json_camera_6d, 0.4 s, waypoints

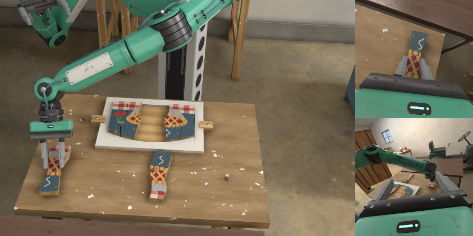R -389 -309 1425, 49 64 -60, -87 33 -36, 110. L -346 128 1327, 4 100 7, -99 4 -10, 33. Camera 1016, 4 -76 -65
{"right": {"position": [-0.389, -0.309, 1.425], "rotation": [0.033, -0.698, -0.715, -0.871, 0.330, -0.363], "gripper": 0.110}, "left": {"position": [-0.346, 0.128, 1.327], "rotation": [0.103, 0.068, -0.992, -0.994, 0.043, -0.101], "gripper": 0.033}}

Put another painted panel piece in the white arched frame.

{"right": {"position": [-0.388, -0.310, 1.425], "rotation": [0.035, -0.699, -0.715, -0.872, 0.329, -0.364], "gripper": 0.110}, "left": {"position": [-0.284, 0.078, 1.343], "rotation": [0.104, 0.069, -0.992, -0.994, 0.043, -0.101], "gripper": 0.023}}
